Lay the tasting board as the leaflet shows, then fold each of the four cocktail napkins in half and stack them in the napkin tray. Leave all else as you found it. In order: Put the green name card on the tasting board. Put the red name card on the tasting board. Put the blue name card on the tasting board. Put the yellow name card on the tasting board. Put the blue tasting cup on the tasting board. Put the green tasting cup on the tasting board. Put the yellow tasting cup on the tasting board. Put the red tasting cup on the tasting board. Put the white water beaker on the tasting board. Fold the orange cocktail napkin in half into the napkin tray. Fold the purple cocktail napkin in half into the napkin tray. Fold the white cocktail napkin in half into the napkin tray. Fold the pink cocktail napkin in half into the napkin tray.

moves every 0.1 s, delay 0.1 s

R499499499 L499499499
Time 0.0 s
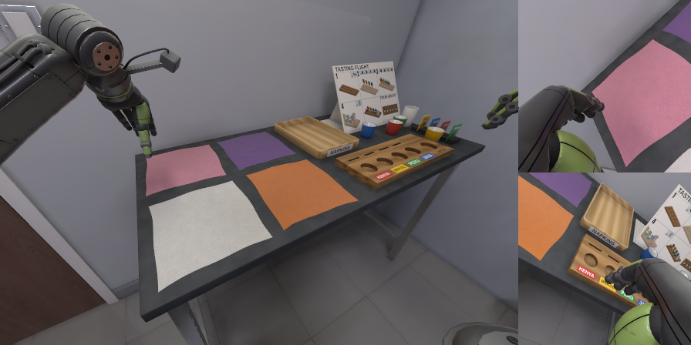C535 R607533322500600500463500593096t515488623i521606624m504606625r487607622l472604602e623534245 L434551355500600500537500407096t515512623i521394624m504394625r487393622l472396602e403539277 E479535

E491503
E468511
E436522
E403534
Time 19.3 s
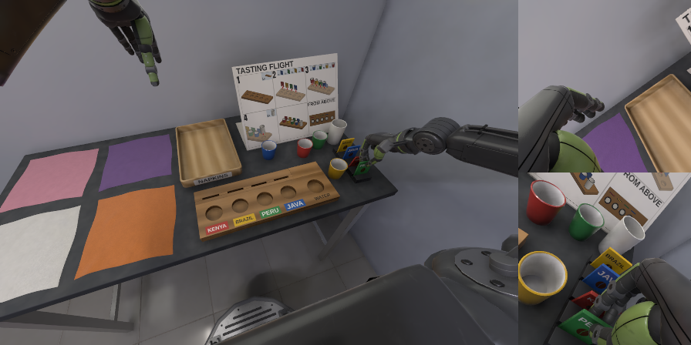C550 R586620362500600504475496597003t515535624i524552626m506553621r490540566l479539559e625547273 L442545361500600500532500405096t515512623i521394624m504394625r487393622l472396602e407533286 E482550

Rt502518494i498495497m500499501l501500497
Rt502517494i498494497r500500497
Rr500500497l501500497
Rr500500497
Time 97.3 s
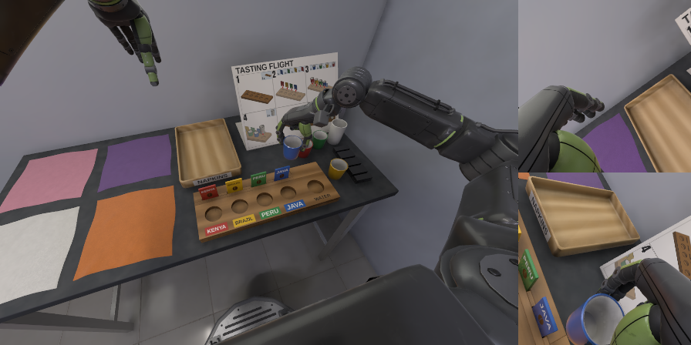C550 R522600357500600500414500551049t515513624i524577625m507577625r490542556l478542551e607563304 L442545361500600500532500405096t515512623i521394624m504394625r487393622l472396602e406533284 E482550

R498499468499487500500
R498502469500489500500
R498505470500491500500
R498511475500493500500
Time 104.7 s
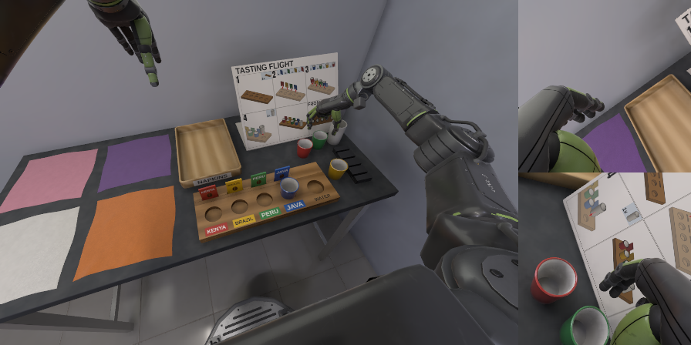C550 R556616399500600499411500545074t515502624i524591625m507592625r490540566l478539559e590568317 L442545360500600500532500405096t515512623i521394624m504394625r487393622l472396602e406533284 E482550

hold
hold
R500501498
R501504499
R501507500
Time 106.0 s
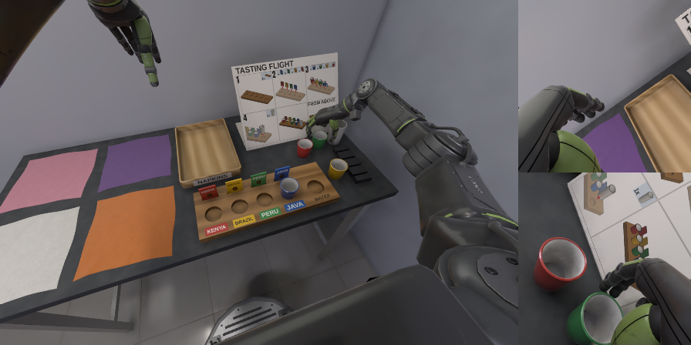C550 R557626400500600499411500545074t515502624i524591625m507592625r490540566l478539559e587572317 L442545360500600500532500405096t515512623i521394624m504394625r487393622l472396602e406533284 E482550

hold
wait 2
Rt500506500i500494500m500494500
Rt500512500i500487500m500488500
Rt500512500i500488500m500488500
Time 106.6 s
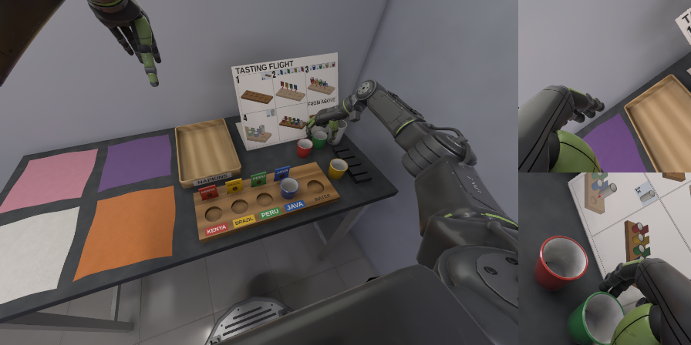C550 R557626400500600500411500545063t515508625i524585625m507586625r490540566l478539559e587572317 L442545360500600500532500405096t515512623i521394624m504394625r487393622l472396602e406533284 E482550

Rt500511500i500488500m500488500
Rt500509500i499500500m500495500
Rt501500500i499500500m500500499
Rt501505499i499498499m500499499r500500499l500500499
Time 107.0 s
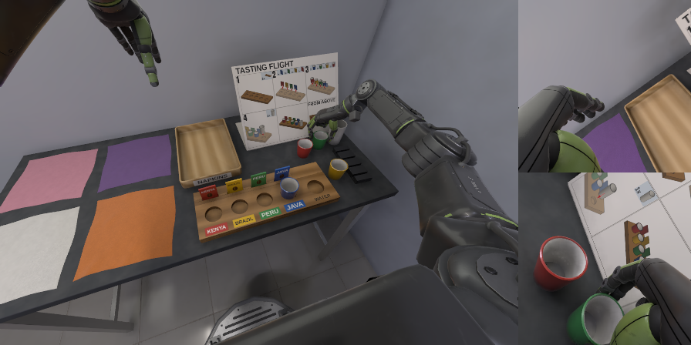C550 R557626400500600500411500545051t515514625i524580626m507580626r490540566l478539559e587572317 L442545360500600500532500405096t515512623i521394624m504394625r487393622l472396602e406533284 E482550

Rt501508499i500493500m500495499r500500497l501500497
Rt500510499
Rt500511499i500493500m500493499r500500497l501501497
Rt500512499i499493499r500500497l501501497
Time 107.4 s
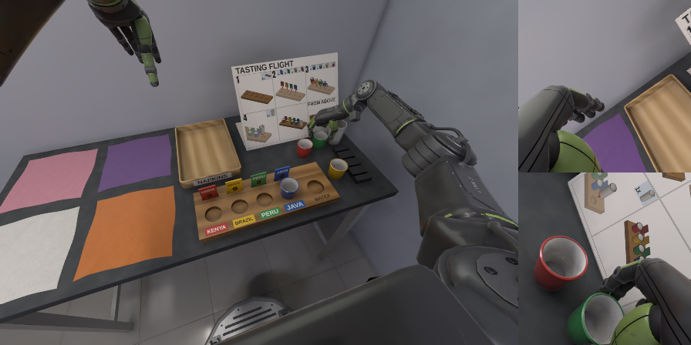C550 R557626400500600500411500545049t515514624i524578626m507578625r490540563l479539556e587572317 L442545360500600500532500405096t515512623i521394624m504394625r487393622l472396602e406533284 E482550

Ri499493499
Rr500500497l500500498
hold
Rr500500497l500500498
R499497498
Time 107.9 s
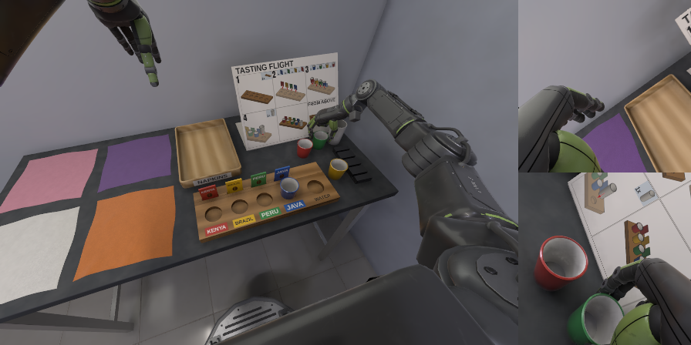C550 R557626399500600500411500545049t515514624i524577626m507578625r491540559l479540553e587572317 L442545360500600500532500405096t515512623i521394624m504394625r487393622l472396602e406533284 E482550

R499490498
R499481498t501513498r499501499l500501499
R499473498
R498467496e505485501
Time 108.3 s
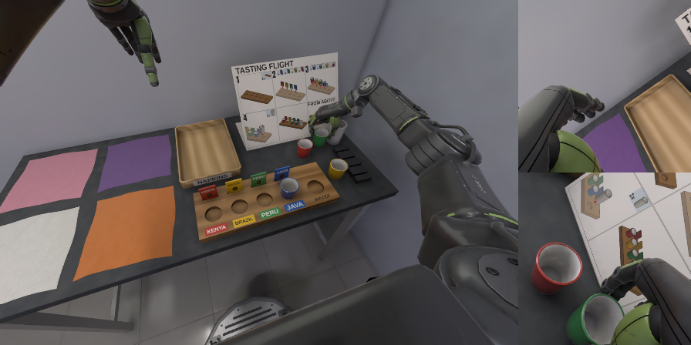C550 R557619399500600500411500545049t515514624i524577626m507578625r490541557l479541552e589569317 L442545360500600500532500405096t515512623i521394624m504394625r487393622l472396602e406533284 E482550

R496465492t501512499r500501499l500501499
R494467486
R491471483
R488474481t501513499r500502499
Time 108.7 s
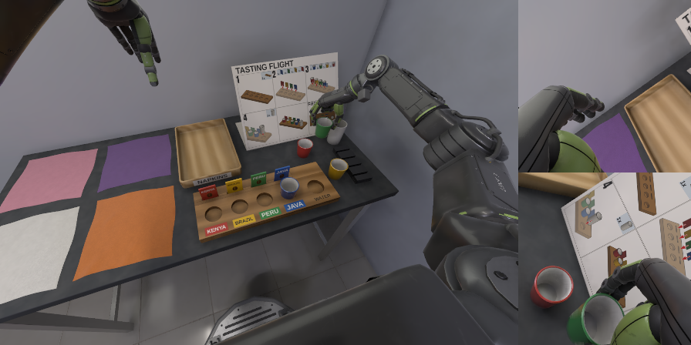C550 R555605395500600500411500545049t515514624i524577626m507578625r490541556l478541551e595564314 L442545360500600500532500405096t515512623i521394624m504394625r487393622l472396602e406533284 E482550

R484482479500499500500
R481490476500498500500
R478495474500497500500
R477497474
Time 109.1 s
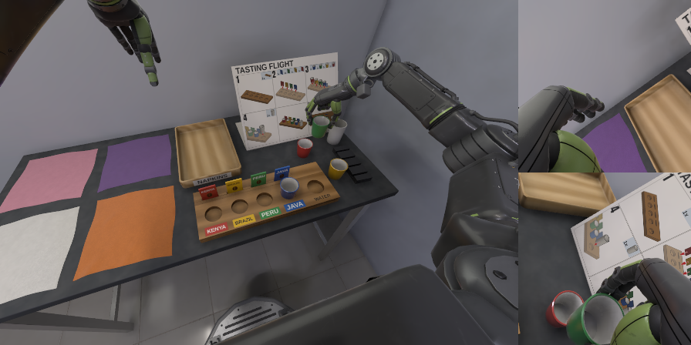C550 R547601385501600500410501543049t515514625i524577626m507578625r490543556l478541551e601563310 L442545360500600500532500405096t515512623i521394624m504394625r487393622l472396602e406533284 E482550

R476498473500498500500
R477498473500497500500e506498495
R476498473500497501500e505497496
R476498474500498501500
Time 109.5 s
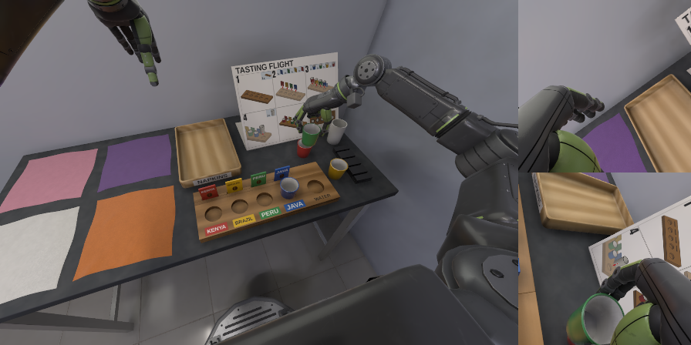C550 R537600374500600500408500540049t515514625i524577626m507578625r490543556l478541551e604562306 L442545360500600500532500405096t515512623i521394624m504394625r487393622l472396602e406533284 E482550

R476499473499498500500
R477498473499497500500
R477498473500497500500
R477498474500498500500
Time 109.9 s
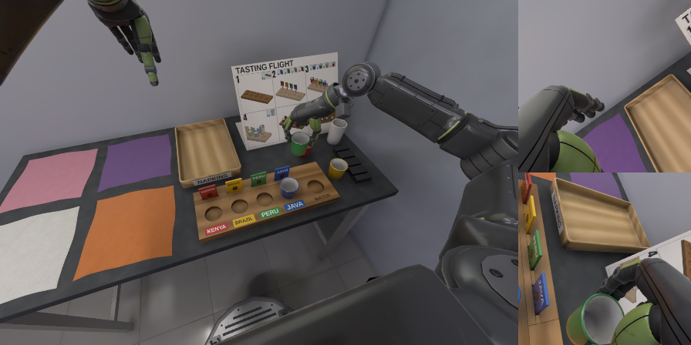C550 R526600362500600500407500536049t515514625i524577626m507578625r490543556l478541551e605563306 L442545360500600500532500405096t515512623i521394624m504394625r487393622l472396602e406533284 E482550

R477498474500498500500
R476498473500497500500
R476499473500497500500
R476499474
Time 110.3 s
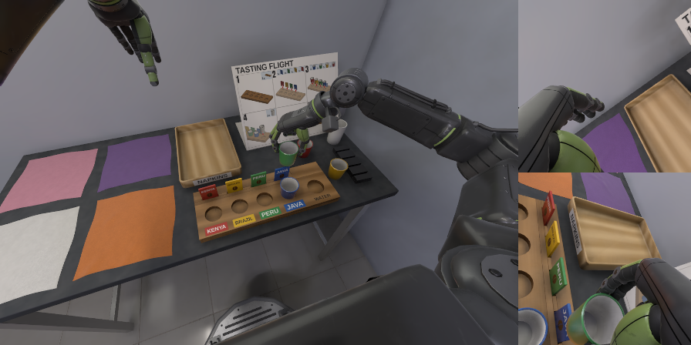C550 R516600351500600500405501532049t515514625i524577626m507578625r490543556l478541551e604564307 L442545361500600500532500405096t515512623i521394624m504394625r487393622l472396602e406533284 E482550

R477498473500498501500
R477498473500497500500e493500507
R478501473
R480505473500499500500
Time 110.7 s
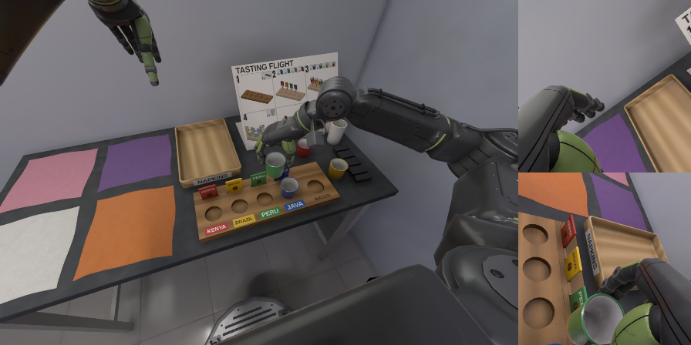C550 R506600339500600500405500530049t515514625i524577626m507578625r490543556l478541551e600564310 L442545361500600500532500405096t515512623i521394624m504394625r487393622l472396602e407533284 E482550

R484512476
R489516481
R494519489
R497521495
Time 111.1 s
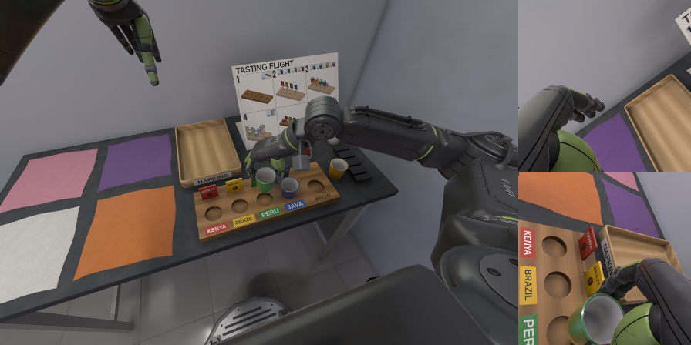C550 R502607332500600500404500529049t515514625i524577626m507578625r490543556l478541551e599568311 L442545361500600500532500405096t515512623i521394624m504394625r487393622l472396602e407533284 E482550

R499517498
R499512499
R500506499
hold
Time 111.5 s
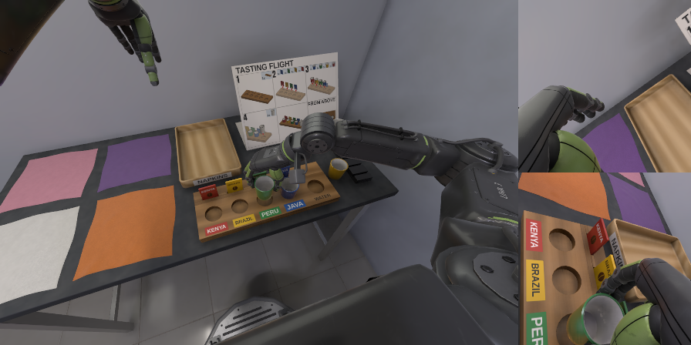C550 R501614331500600499404500529049t515514625i524577626m507578625r490543556l478541551e599570310 L442545361500600500532500405096t515512623i521394624m504394625r487393622l472396602e407533284 E482550

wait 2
R499500499
R499502499
R499505499
R500506499
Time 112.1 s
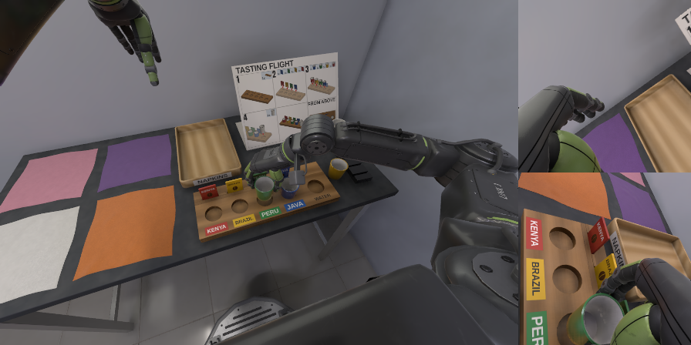C550 R501615331500600500404500529049t515514625i524577626m507578625r490543556l478541551e599571310 L442545361500600500532500405096t515512623i521394624m504394625r487393622l472396602e407533284 E482550

R500506498
R500506499
R500506499
R499506499
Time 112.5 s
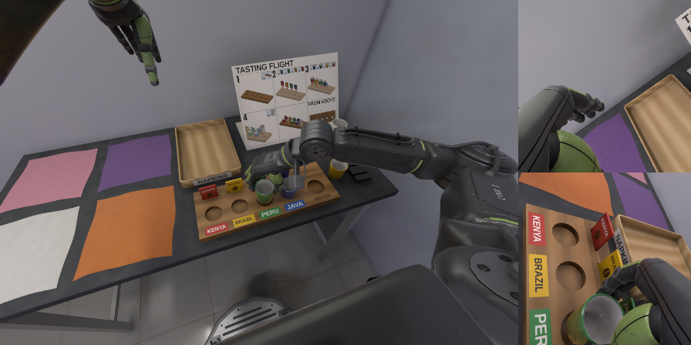C550 R502618332500600500404500529049t515514625i524577626m507578625r490543556l478541551e599572309 L442545361500600500532500405096t515512623i521394624m504394625r487393622l472396602e407533284 E482550

R499506499
R499506498
R500505498
R500504499
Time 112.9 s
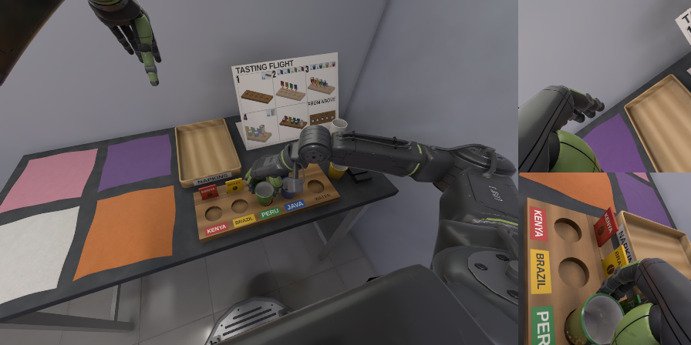C550 R501621331500600499404500529049t515514625i524577626m507578625r490543556l478541551e599573309 L442545361500600500532500405096t515512623i521394624m504394625r487393622l472396602e407533284 E482550

R500503499
R499502498
hold
hold
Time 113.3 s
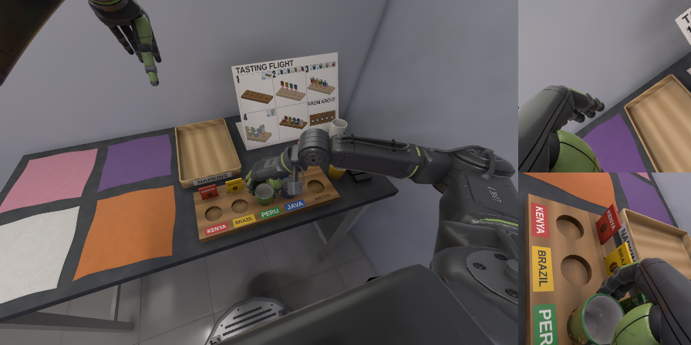C550 R501623331500600500404500529049t514514625i524577626m507578625r490543556l478541551e599574309 L442545361500600500532500405096t515512623i521394624m504394625r487393622l472396602e407533284 E482550

hold
Rt501506500i500497500m500497500
Rt501500500i500499500m500499500
Rt500498500i500502500m500502500
R500499499t500496500i500504500m500504500
R500499499t500493500i500510500m500509500r500499502l500499501
Rt500495500i500508500r500497503l500498505
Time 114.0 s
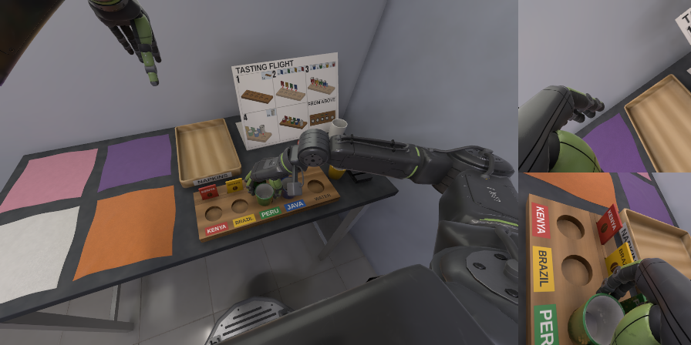C550 R502623331500600499404500529055t514511625i524581626m507581626r490543556l478541551e599574308 L442545361500600500532500405096t515512623i521394624m504394625r487393622l472396602e407533284 E482550

Rt501497500i500504500m500504500r500498506l500499504
Rt501500500r500499504l500499503
Rl501499504
Rr500500502l501499504
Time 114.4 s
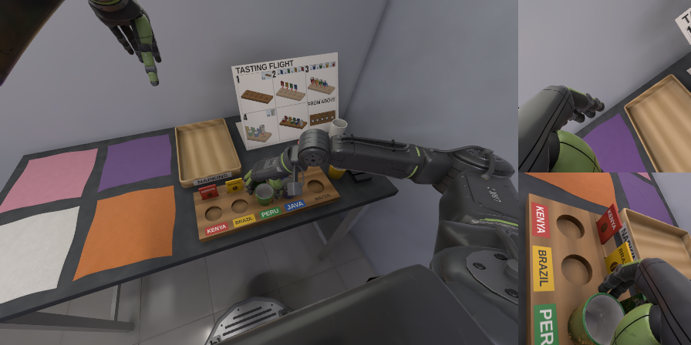C550 R502623331500600499404500529065t515507625i524587626m507587626r490541561l478540555e599574308 L442545361500600500532500405096t515512623i521394624m504394625r487393622l472396602e407533284 E482550

Rl501500504
Rr500500502l500500502
Rr500500502
Rr500500502
Rr500500502
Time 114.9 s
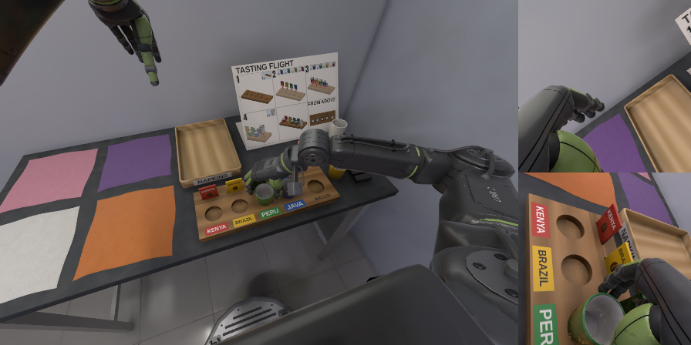C550 R502623331500600499404500529065t515507625i524587626m507587626r490540565l478539560e599574308 L442545361500600500532500405096t515512623i521394624m504394625r487393622l472396602e407533284 E482550

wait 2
R499490499
R500481499
R502474499
R505471501t500495500i500505500m500505500
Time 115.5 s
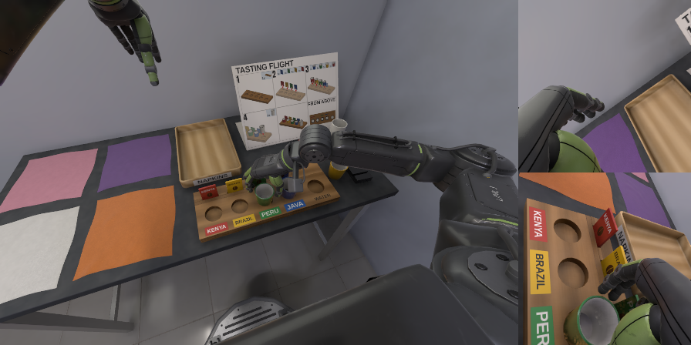C550 R502618331500600500404500529065t515507625i524587626m507587626r490540566l478539560e599571309 L442545361500600500532500405096t515512623i521394624m504394625r487393622l472396602e407533284 E482550

R514477505
R523487509500501500500
R529494512500502500500
R532497513500502500500e520488482
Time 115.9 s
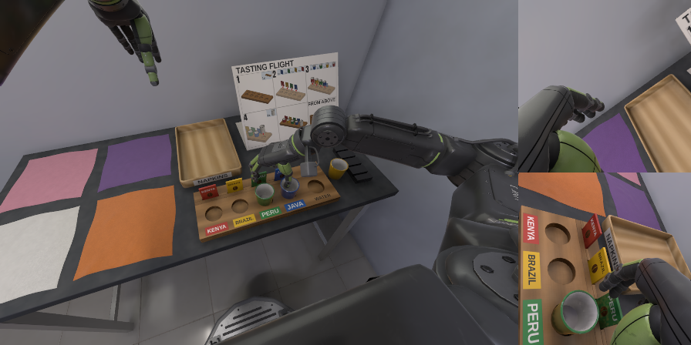C550 R510609335500600500405500530074t515502625i524591626m507592626r490540566l478539560e606566304 L442545361500600500532500405096t515512623i521394624m504394625r487393622l472396602e407533284 E482550

R533498513500502500500e518487482
R533498514500502500500
R533499514500502499500
R533498513
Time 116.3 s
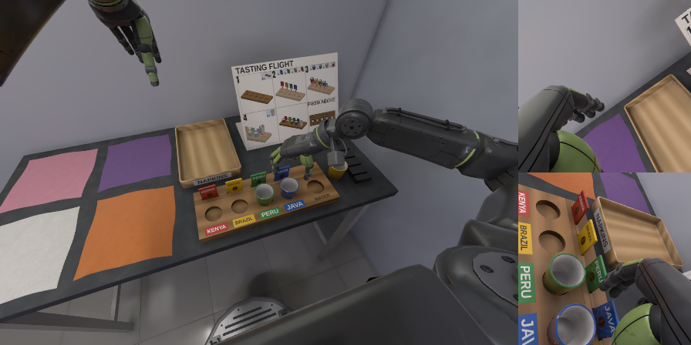C550 R524609342500600500406500533075t515502625i524591626m507592626r490540566l478539560e613561296 L442545361500600500532500405096t515512623i521394624m504394625r487393622l472396602e406533284 E482550

R533498513500502500500
R533498513
R533498513500502500500
R533498513
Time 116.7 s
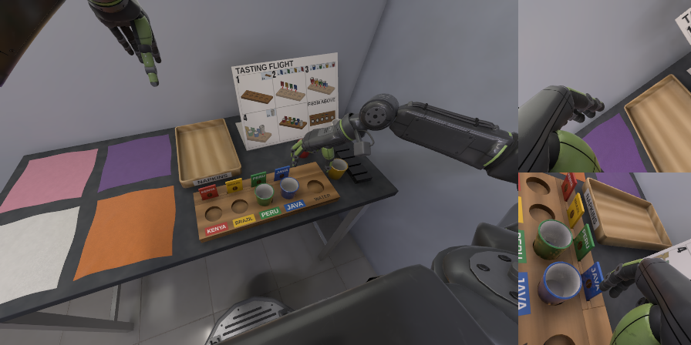C550 R539609348500600500407500536075t515502625i524591626m507592626r490540566l478539560e618558289 L442545361500600500532500405096t515512623i521394624m504394625r487393622l472396602e406533284 E482550

R533498513500502499500
R532499513
R530504513500501500500
R528509513500501500500
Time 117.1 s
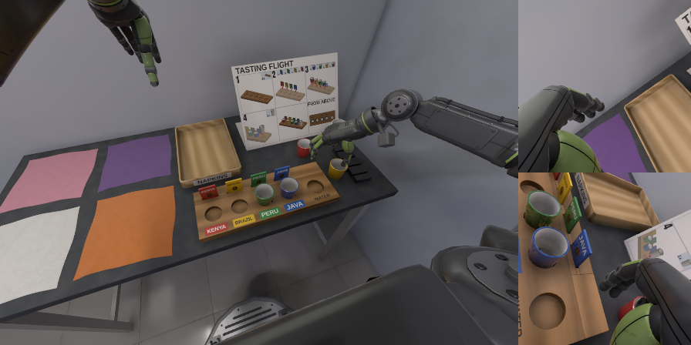C550 R554609355500600500408500538075t515502625i524591626m507592626r490540566l478539560e620556286 L442545361500600500532500405096t515512623i521394624m504394625r487393622l472396602e406533284 E482550

R522513511
R517515509
R512512506
R508508504
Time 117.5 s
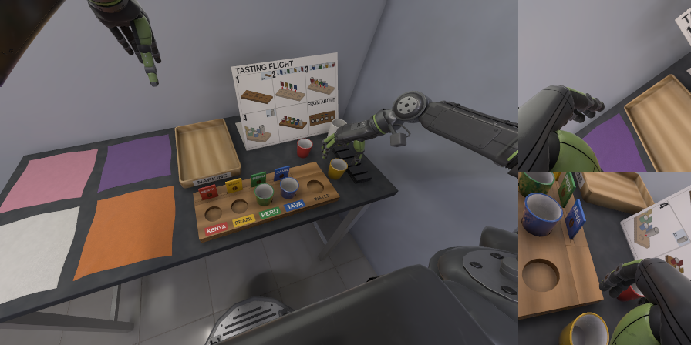C550 R563616360500600499408500539075t515502625i524591626m507592626r490540566l478539560e619557286 L442545361500600500532500405096t515512623i521394624m504394625r487393622l472396602e406533284 E482550

R504504501
hold
hold
R499501499
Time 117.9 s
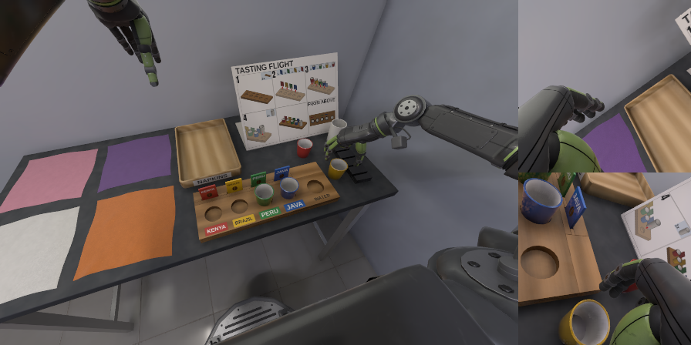C550 R565618361500600499408500539075t515502625i524591626m507592626r490540566l478539560e619558287 L442545361500600500532500405096t515512623i521394624m504394625r487393622l472396602e406533284 E482550

R499503499
R499506499
R499508499
R499509498
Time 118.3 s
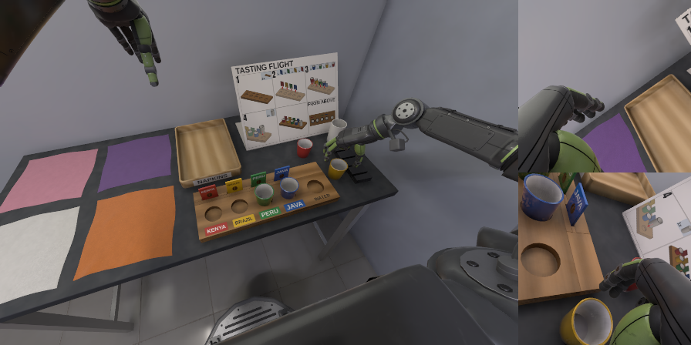C550 R565621361500600499408500539075t515502625i524591626m507592626r490540566l478539560e619558287 L442545361500600500532500405096t515512623i521394624m504394625r487393622l472396602e406533284 E482550

R499509498
R499507499
R499506499
R500504499
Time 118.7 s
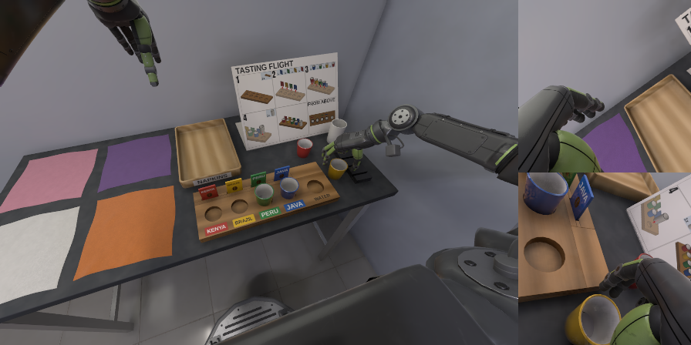C550 R565625361500600499408500539075t515502625i524591626m507592626r490540566l478539560e618560288 L442545361500600500532500405096t515512623i521394624m504394625r487393622l472396602e406533284 E482550

R500502499
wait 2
R499499499
hold
Rt500505500i500496500m500494500
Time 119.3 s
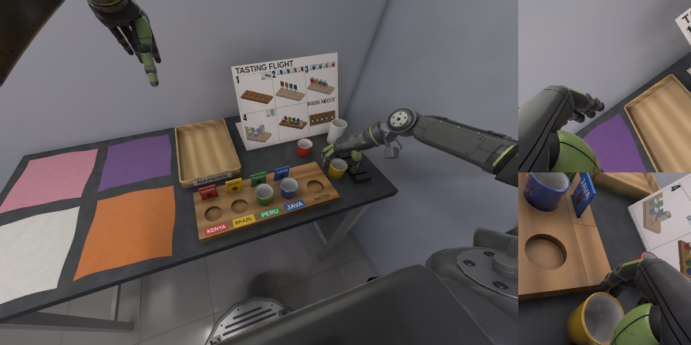C550 R565626361500600499408500539075t515502625i524591626m507592626r490540566l478539560e618560288 L442545361500600500532500405096t515512623i521394624m504394625r487393622l472396602e406533284 E482550

Rt500511500i500490500m500488500
Rt500511500i500490500m500488500
Rt500510500i500490500m500488500
Rt500509500i500490500m500494500
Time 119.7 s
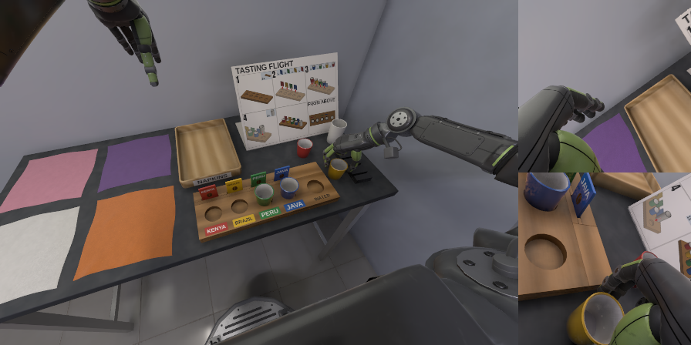C550 R565626361500600499408500539052t515513625i524580626m507579626r490540566l478539560e618560288 L442545361500600500532500405096t515512623i521394624m504394625r487393622l472396602e406533284 E482550

Rt500497500i500494500m500500499
Rt500500499i499499499m500498499
Rt500505499i499498499m500496499r500500499l500500499
Rt501512499i499497499m499494499r500500497l501500497
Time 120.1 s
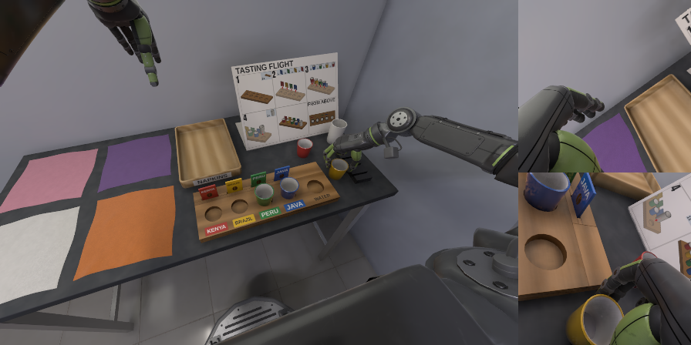C550 R565626361500600499408500539051t515512624i524577625m507577625r490540566l478539559e618560288 L442545361500600500532500405096t515512623i521394624m504394625r487393622l472396602e406533284 E482550

Rt501513499i500495500m499494499
Ri500494500m500493499r500500497l501501497
Rt500512499r500500497l501501497
Ri499494499m500492498
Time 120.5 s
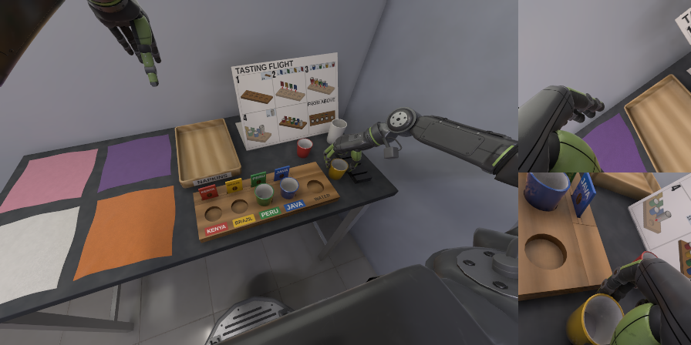C550 R565626361500600499408500539049t515513624i524576626m506577626r490540562l479540556e618560288 L442545361500600500532500405096t515512623i521394624m504394625r487393622l472396602e406533284 E482550

Rr500500497l500500498
hold
Rr499501497l500500498
hold
R500497498
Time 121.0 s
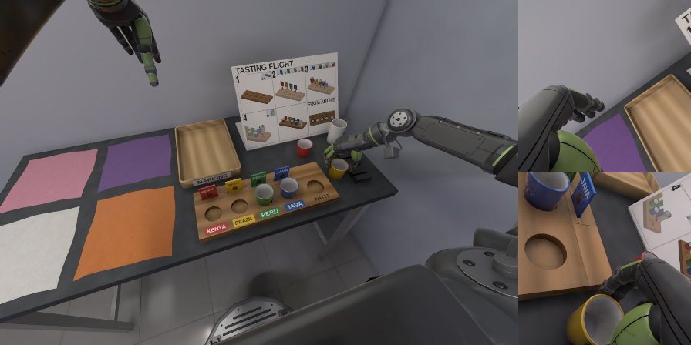C550 R565626361500600499408500539049t515513625i524576625m506576625r490541558l479540553e618560288 L442545361500600500532500405096t515512623i521394624m504394625r487393622l472396602e406533284 E482550

R500490498m500493499r500501498l500501499
R499481499
R497472498
R494467495m500493498r500502499l500501499
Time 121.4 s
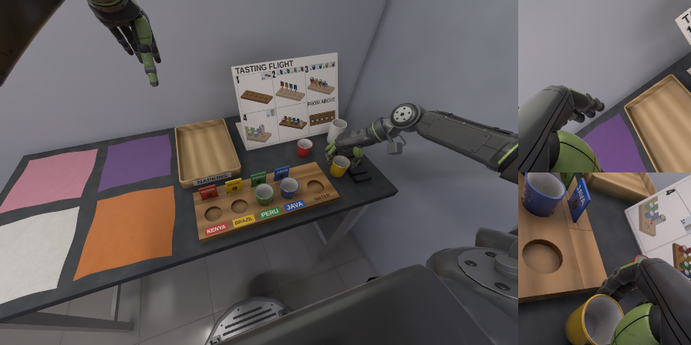C550 R565619361500600500408500539049t515513625i524576625m506576626r490542556l478541552e619558287 L442545361500600500532500405096t515512623i521394624m504394625r487393622l472396602e406533284 E482550

R489468492
R483472488
R478474486
R475477485
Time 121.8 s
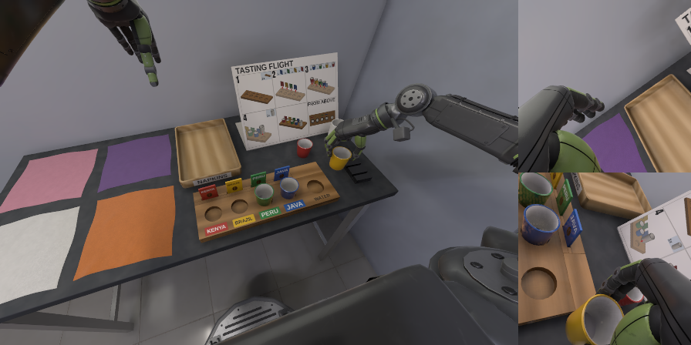C550 R558606357500600500408500539049t515513625i524576625m506576625r490543556l478542551e620556285 L441545361500600500532500405096t515512623i521394624m504394625r487393622l472396602e406533284 E482550

R472483485
R470490485500499500500
R468495485
R466498486500499500500e494504512
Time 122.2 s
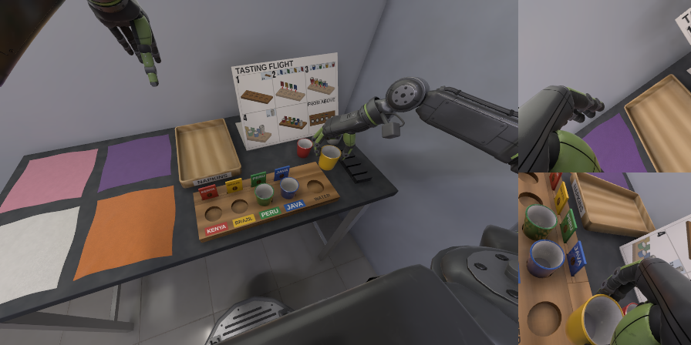C550 R545602350501600500407501538049t515513625i524576625m506576625r490543556l478542551e619557288 L442545361500600500532500405096t515512623i521394624m504394625r487393622l472396602e406533284 E482550

R465499486500498501500e492504514
R465498486
R465499485500498500500t499512498
R466499485
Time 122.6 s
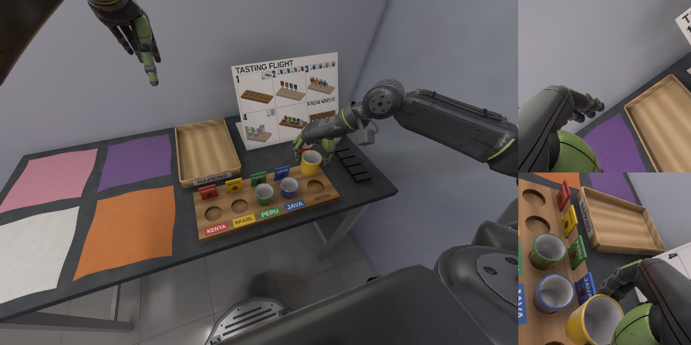C550 R530602345500600499406500535049t515513624i524576625m506576625r490543556l478542551e615559294 L442545361500600500532500405096t515512623i521394624m504394625r487393622l472396602e406533284 E482550

R466499486500499500500
R466499486500498500500
R466499486
R466499486501499501500
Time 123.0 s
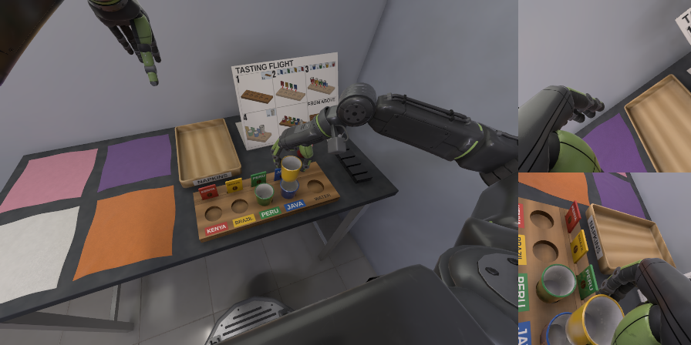C550 R515602339500600499406501533049t514513624i524576625m506576625r490543556l478542551e607563303 L442545361500600500532500405096t515512623i521394624m504394625r487393622l472396602e406533284 E482550

R466499485501499501500
R466498485500498500500
R466498486500498500500e472503522
R466499486
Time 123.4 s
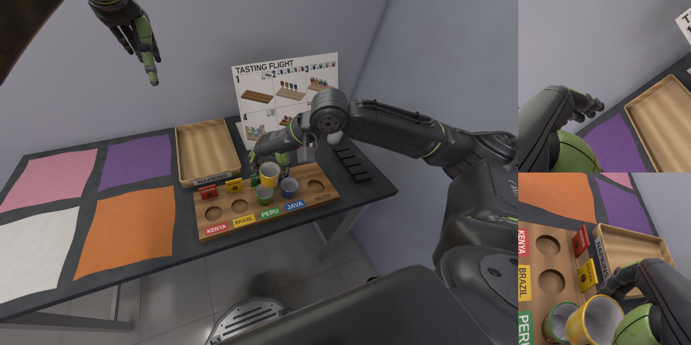C550 R501602333500600499405500531049t514513624i524576625m506576625r490543556l478542551e597566312 L442545361500600500532500405096t515512623i521394624m504394625r487393622l472396602e407533284 E482550

R466499486500499500500
R467501486500498500500
R470506486
R474512487
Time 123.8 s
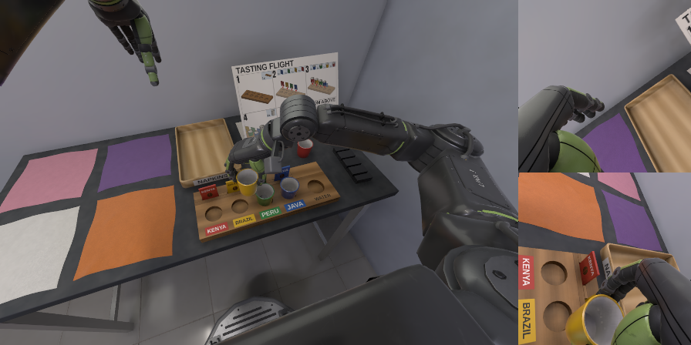C550 R487603327500600499404500529049t514513624i524576625m506576625r490543556l478542551e585569320 L442545361500600500532500405096t515512623i521394624m504394625r487393622l472396602e407533284 E482550

R484518492
R494521496t501513499i500496499
R499518498
R500512499
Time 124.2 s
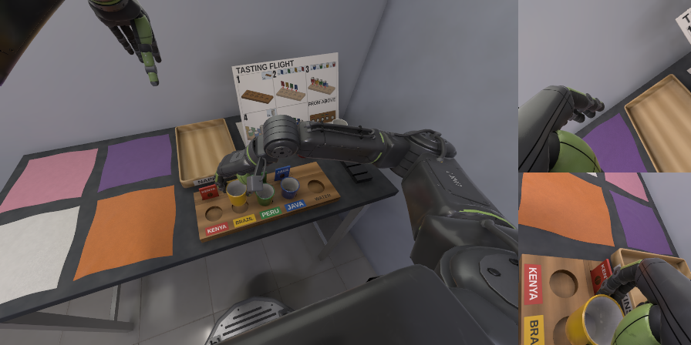C550 R482612325500600499404500529049t514513624i524576625m506576625r490543556l478542551e581574320 L442545360500600500532500405096t515512623i521394624m504394625r487393622l472396602e407533284 E482550

R501506499
hold
hold
hold
R499500499
